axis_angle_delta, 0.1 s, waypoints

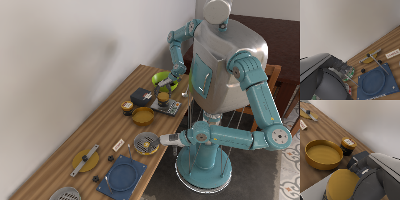R 275 -210 105, 11 26 -96, 92 -39 0, 77, tips 15 3 125, 21 96 127, 4 95 126. L 452 329 248, 28 -10 -95, -90 32 -30, 96, tips 15 12 123, 21 -106 124, 4 -106 125. Base. Camera 622 904 1076, -16 -74 -65, -96 27 -6

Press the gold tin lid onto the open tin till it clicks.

right position: 0.0 0.0 -1.1; rotation: 0.60 0.80 -0.05 0.8; gripper: 6.2; thumb: 0.2 4.1 -0.6; index: -0.1 -2.2 0.2; middle: 0.1 -1.8 -0.1
left position: -0.1 0.1 0.1; rotation: 0.54 0.83 0.17 0.4
base: 0.0 0.0 0.1
